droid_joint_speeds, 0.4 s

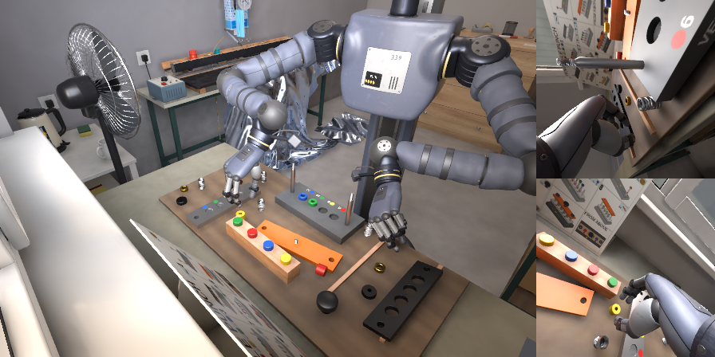R joints 66 38 -76 105 34 -85 78, 584 -157 82, 3 0 -100, 97 -24 3, 32, tips 15 24 124, 24 70 126, 7 70 125, -10 40 66, -22 39 59. L joints 57 38 -88 121 7 -110 50, 476 210 44, 12 69 -72, -99 17 0, 6, tips 15 -31 124, 16 -63 126, 7 -43 74, -10 -40 66, -21 -39 60. Torso joints 644. Base. Camera 1083 280 596, -67 -48 -57, -58 81 -1

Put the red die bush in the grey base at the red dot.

[0.00, 0.00, 0.00, 0.00, 0.00, 0.00, 0.00, 0.67, 0.000, 0.000, 0.000, 0.000, 0.000, 0.000, 0.000, 0.000, 0.000, 0.000, 0.000, 0.000, 0.000, 0.000, 0.000, -0.04, -0.03, -0.05, -0.06, -0.07, 0.02, 0.01, 0.93, 0.000, 0.000, 0.000, 0.000, 0.000, 0.000, 0.000, 0.000, 0.000, 0.000, 0.000, 0.000, 0.000, 0.000, 0.000, 0.000, 0.000, 0.000, 0.000]
